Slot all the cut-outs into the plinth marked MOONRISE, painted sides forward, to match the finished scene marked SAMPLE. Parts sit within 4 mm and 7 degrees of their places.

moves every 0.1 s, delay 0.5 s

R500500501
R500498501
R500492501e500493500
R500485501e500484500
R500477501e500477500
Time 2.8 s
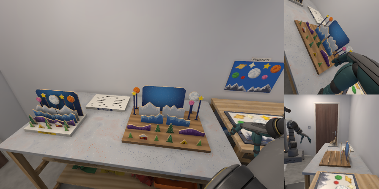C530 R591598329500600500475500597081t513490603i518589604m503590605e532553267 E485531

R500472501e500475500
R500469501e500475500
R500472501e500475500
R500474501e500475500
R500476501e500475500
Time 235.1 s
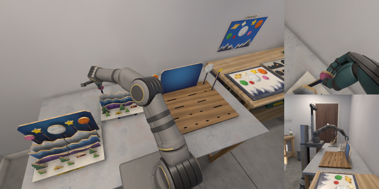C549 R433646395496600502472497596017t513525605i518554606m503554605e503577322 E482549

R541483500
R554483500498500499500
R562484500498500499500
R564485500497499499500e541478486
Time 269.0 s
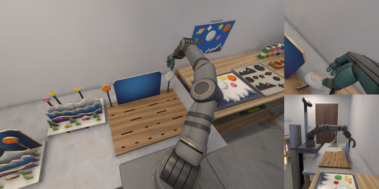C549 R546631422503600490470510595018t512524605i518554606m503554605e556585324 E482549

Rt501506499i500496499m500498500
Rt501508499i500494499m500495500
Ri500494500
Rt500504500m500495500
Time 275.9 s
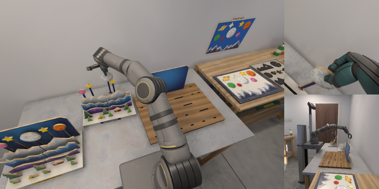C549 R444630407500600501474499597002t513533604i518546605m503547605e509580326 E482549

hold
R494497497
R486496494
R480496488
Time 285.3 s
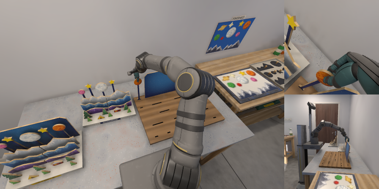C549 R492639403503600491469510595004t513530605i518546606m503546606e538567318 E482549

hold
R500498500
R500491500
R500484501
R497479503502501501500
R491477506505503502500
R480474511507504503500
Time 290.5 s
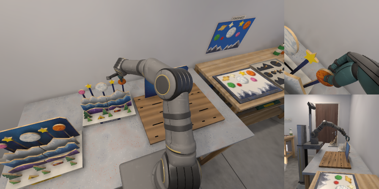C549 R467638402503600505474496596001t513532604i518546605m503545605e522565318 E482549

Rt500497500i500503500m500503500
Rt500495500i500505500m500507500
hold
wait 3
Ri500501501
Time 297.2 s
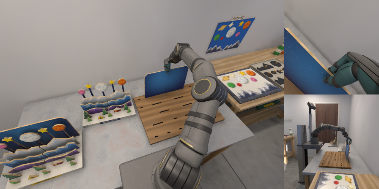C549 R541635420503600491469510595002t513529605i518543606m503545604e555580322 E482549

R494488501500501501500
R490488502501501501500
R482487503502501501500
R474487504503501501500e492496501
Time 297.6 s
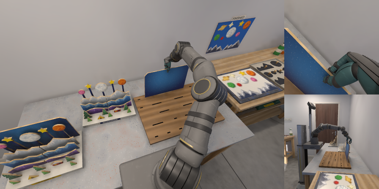C549 R541632420503600491469510595002t513529605i518543606m504545605e554580322 E482549

R465487505503502501500
R459488505504502501500
R451488505504502501500t503510497i500497499m500497499
R446489503504502501500
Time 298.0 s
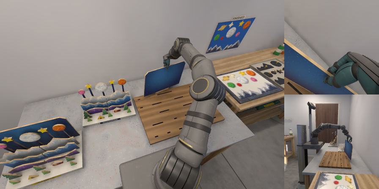C549 R538628420502600491470509595002t512529605i518543606m503546605e553579322 E482549

R443489501503502501500
R441491499502501501500
R440491496502501501500
R440492494
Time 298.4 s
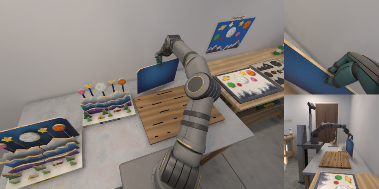C549 R525624422501600496472504596002t512529605i518543606m503546605e548577323 E482549

R440493491
R440494490e470504504
R441496487e470505503
R441498485e469506502
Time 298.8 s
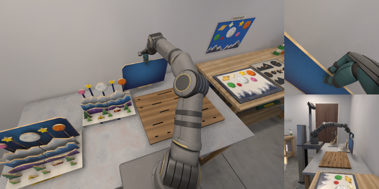C549 R503620423500600499474501597002t513529605i518543606m503545605e538574324 E482549

R442500483
R443502481
R446504480
R450505479
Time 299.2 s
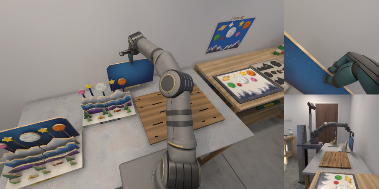C549 R480618420499600500475500597002t513529605i518543606m503545605e527574325 E482549

R455505480
R461506481
R469507484
R476507487
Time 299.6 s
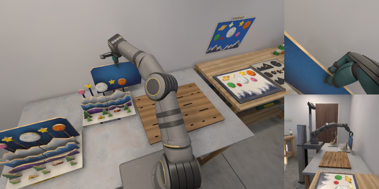C549 R459619414499600500475500597002t513529605i518543606m503545605e515576325 E482549

R484507491
R490507495
R495507497i499497499m500497498
R499507498
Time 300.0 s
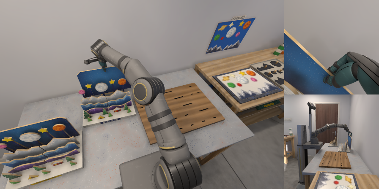C549 R442622407499600500475500597002t513529605i518543606m503545605e505579324 E482549

R501505499
hold
hold
hold
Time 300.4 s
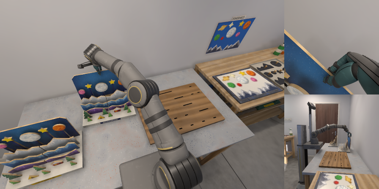C549 R436625404499600500475500597002t513529605i518543606m503545605e500581323 E482549

hold
hold
hold
R502498500
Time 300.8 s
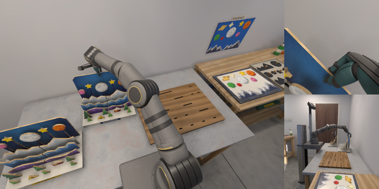C549 R435627403499600500475500597002t513530605i518544606m503545604e500581323 E482549

hold
hold
hold
R502500499
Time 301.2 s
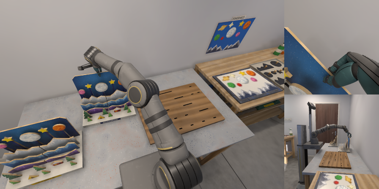C549 R435627403499600500475500597002t513530605i518544606m503545604e500581323 E482549

R502501498
R502501498500501500500
R502500497
R503499497
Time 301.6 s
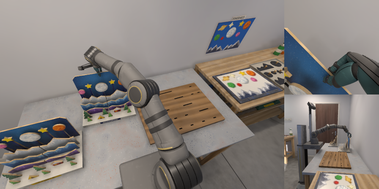C549 R436627403499600500475500597002t513530605i518544606m503545604e501581323 E482549

R503498497500501500500
R503500498
R502501498
hold
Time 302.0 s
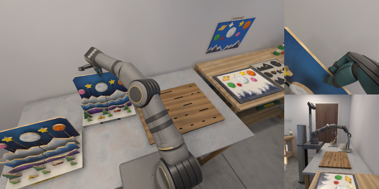C549 R436628403499600500475500597002t513530605i518544606m503545604e501580323 E482549

hold
Rt501511496i500496498
hold
hold
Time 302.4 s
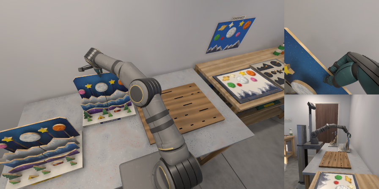C549 R437628402500600500476500597002t513530605i518544606m503545604e502579322 E482549

hold
R501499500
hold
R501500500
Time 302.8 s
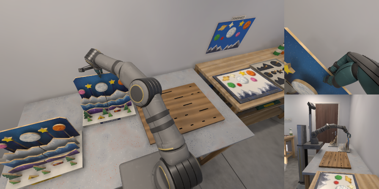C549 R437629402500600500476500597002t513530605i518544606m503545604e502578322 E482549

hold
hold
R501499500
hold
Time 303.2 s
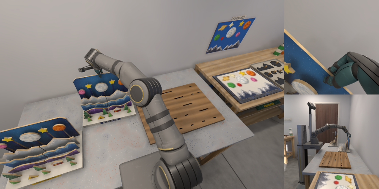C549 R437629402499600500476500597002t513529605i518543606m503545604e502578322 E482549

R501500500
R502502500
R502505500
R501505500
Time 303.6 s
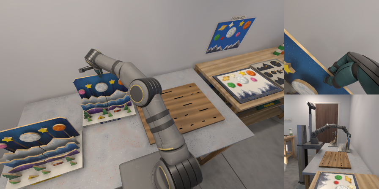C549 R437629402499600500476500597002t513529605i518543606m503545604e502578322 E482549

R501498500
R502498501
hold
hold
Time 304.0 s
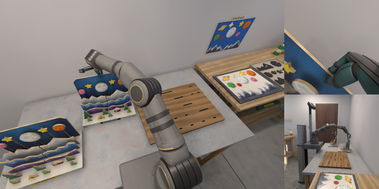C549 R437630402499600500476500597002t513529605i518543606m503545604e502579322 E482549

hold
hold
hold
hold
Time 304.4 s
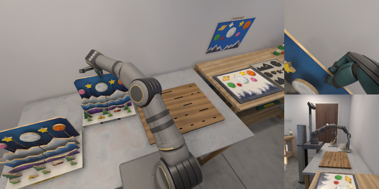C549 R437630402499600500476500597002t513529605i518543606m503545604e502579322 E482549

hold
hold
R502498501
R502497501
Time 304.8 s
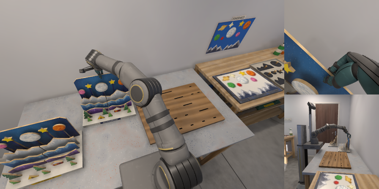C549 R437630402499600500476500597002t513529605i518543606m503545604e502579322 E482549

R502497501500501500500
R501497500
R501497499500502500500
R501498500500502500500
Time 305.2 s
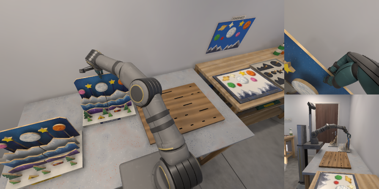C549 R437630402500600500476500597002t513529605i518543606m503545604e502579322 E482549

R501498500500502500500
R501498500500502500500
R501498499500502500500
R501497499500502500500
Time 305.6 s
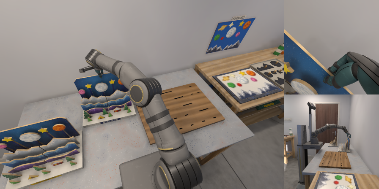C549 R437630402500600500477500597002t513529605i518543606m503545604e502579322 E482549

hold
hold
hold
hold
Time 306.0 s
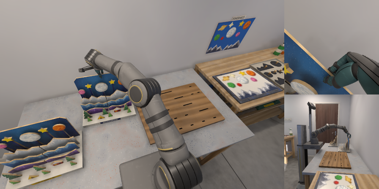C549 R437629402500600500480500598002t513529605i518543606m503545604e502579322 E482549

hold
hold
hold
R501499500
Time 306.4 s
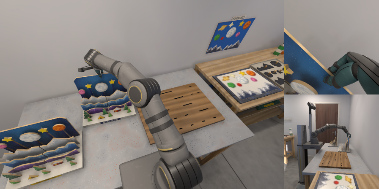C549 R437629402500600500481500598002t513529605i518543606m503545604e501579322 E482549

hold
hold
R501499500
hold
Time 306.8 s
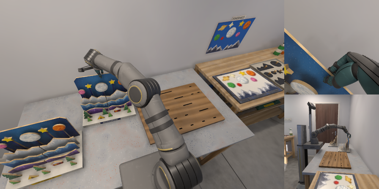C549 R437629402500600500481500598002t513530605i518543606m503545604e501579322 E482549

hold
R501499500
R501500499
R501501499
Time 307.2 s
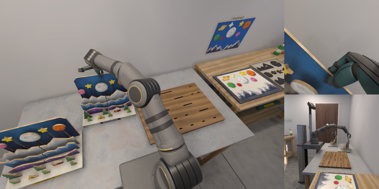C549 R437629402500600500481500598002t513530605i518543606m503545604e501579322 E482549

R501503500
R501504500
R500505500
R499505499
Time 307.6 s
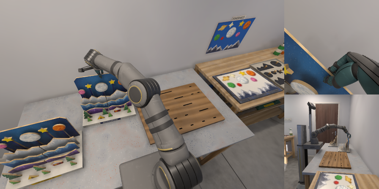C549 R437630402500600500481500598002t513530605i518543606m503545604e501579322 E482549

R499505498
R499504498
R500503499
R500501499
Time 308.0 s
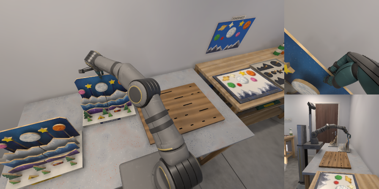C549 R437631402500600500481500598002t513530605i518543606m503545604e501579322 E482549

hold
hold
hold
R501500500t501505498i500498499m500498499
